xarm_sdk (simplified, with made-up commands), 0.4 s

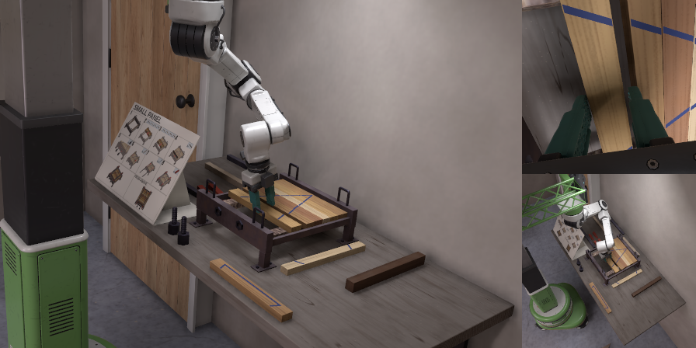R 519 -122 104, 25 0 -97, 97 0 25, 42. Base. Camera -605 -1427 842, 60 72 -35, 78 -62 8
arm.set_servo_cartesian([518.5, -121.8, 103.8, 165.3, 0.2, 90.0])
arm.set_gripper_position(382)
base.move(0.0, 0.0, 0.0)

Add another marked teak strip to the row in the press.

arm.set_servo_cartesian([535.1, -121.1, 103.7, 164.7, -0.2, 90.1])
base.move(0.2, 0.1, 0.0)
